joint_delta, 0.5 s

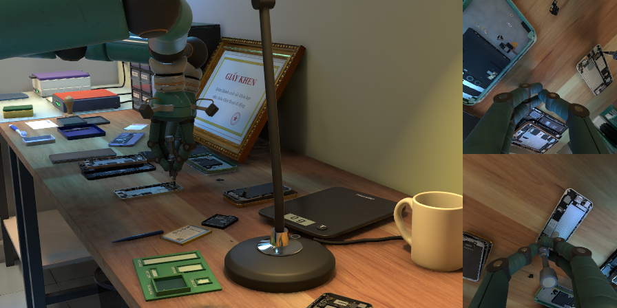R joints 118 54 -92 100 96 -74 -51, 509 -99 64, 1 0 -100, -52 85 0, 3, tips 0 -9 145, 12 9 146, -12 13 146. L joints 105 34 -73 58 -79 91 -91, 563 42 38, -28 -12 -95, -70 -65 29, 0, tips 0 6 145, 12 -4 146, -12 -3 146. Torso joints 381. Base. Camera 71 -1256 391, 43 87 -25, 90 -45 -2

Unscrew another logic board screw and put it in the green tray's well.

R500500501500501499500497t500516492i500492497m500483492 Lt500498499i500502499m500502500 B500500500
